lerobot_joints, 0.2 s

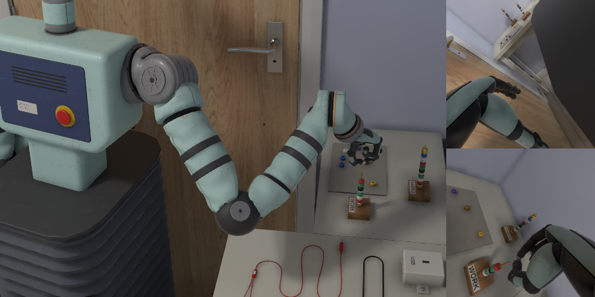R joints -21 37 53 121 72 -105 54, 238 -610 141, 0 0 -100, 70 -71 0, 1, tips 14 29 90, 15 48 92, 5 38 53. L joints -8 -2 -24 144 67 -131 11, 249 60 81, 0 0 -100, -42 91 0, 81, tips 13 10 103, 18 -89 104, 3 -90 105. Torso joints 254. Base. Camera -1061 -901 1102, 74 36 -57, 42 -91 -4
{"right_j1.pos": -20.6, "right_j2.pos": 36.8, "right_j3.pos": 52.9, "right_j4.pos": 121.0, "right_j5.pos": 72.2, "right_j6.pos": -105.0, "right_j7.pos": 53.9, "right_grip.pos": 1, "right_thumb_x.pos": 14.4, "right_thumb_y.pos": 29.1, "right_thumb_z.pos": 90.4, "right_index_x.pos": 15.3, "right_index_y.pos": 47.6, "right_index_z.pos": 91.8, "right_middle_x.pos": 5.4, "right_middle_y.pos": 37.6, "right_middle_z.pos": 52.9, "left_j1.pos": -8.0, "left_j2.pos": -1.9, "left_j3.pos": -24.3, "left_j4.pos": 143.9, "left_j5.pos": 66.7, "left_j6.pos": -130.5, "left_j7.pos": 10.7, "left_grip.pos": 100, "left_thumb_x.pos": 12.8, "left_thumb_y.pos": 10.4, "left_thumb_z.pos": 103.3, "left_index_x.pos": 17.8, "left_index_y.pos": -89.1, "left_index_z.pos": 104.3, "left_middle_x.pos": 3.4, "left_middle_y.pos": -89.5, "left_middle_z.pos": 105.2, "t1.pos": 253.6, "forward.pos": 0.0, "left.pos": 0.0, "turn_left.pos": 0.0}

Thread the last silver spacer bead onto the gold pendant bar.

{"right_j1.pos": -20.1, "right_j2.pos": 35.5, "right_j3.pos": 51.8, "right_j4.pos": 120.3, "right_j5.pos": 70.0, "right_j6.pos": -103.3, "right_j7.pos": 52.3, "right_grip.pos": 0, "right_thumb_x.pos": 15.4, "right_thumb_y.pos": 35.9, "right_thumb_z.pos": 87.5, "right_index_x.pos": 16.4, "right_index_y.pos": 40.8, "right_index_z.pos": 88.1, "right_middle_x.pos": 5.5, "right_middle_y.pos": 37.7, "right_middle_z.pos": 52.9, "left_j1.pos": -8.0, "left_j2.pos": -1.9, "left_j3.pos": -24.2, "left_j4.pos": 143.9, "left_j5.pos": 66.7, "left_j6.pos": -130.5, "left_j7.pos": 10.7, "left_grip.pos": 100, "left_thumb_x.pos": 12.7, "left_thumb_y.pos": 10.3, "left_thumb_z.pos": 103.3, "left_index_x.pos": 17.8, "left_index_y.pos": -89.0, "left_index_z.pos": 104.3, "left_middle_x.pos": 3.4, "left_middle_y.pos": -89.5, "left_middle_z.pos": 105.2, "t1.pos": 253.6, "forward.pos": 0.1, "left.pos": 0.0, "turn_left.pos": 0.0}
